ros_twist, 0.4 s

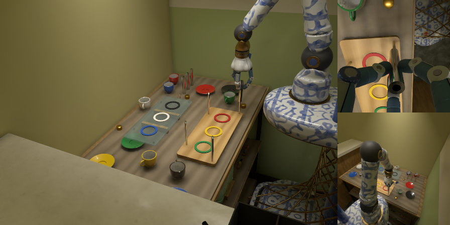R 348 8 182, -1 -2 -100, -83 56 0, 10, tips 0 -12 145, 14 8 146, -11 6 144. Base. Camera 36 1235 839, 42 -74 -53, -89 -46 -7

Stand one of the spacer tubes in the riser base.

twist: {linear: {x: 0.000, y: -0.001, z: -0.129}, angular: {x: 0.00, y: 0.00, z: 0.00}}
gripper: {position: 0.000}
thumb: {thumb_x: 0.000, thumb_y: 0.000, thumb_z: 0.000}
index: {index_x: -0.003, index_y: -0.001, index_z: -0.004}
middle: {middle_x: 0.002, middle_y: 0.004, middle_z: 0.001}
cmd_vel: {linear: {x: 0.000, y: 0.000}, angular: {z: 0.000}}
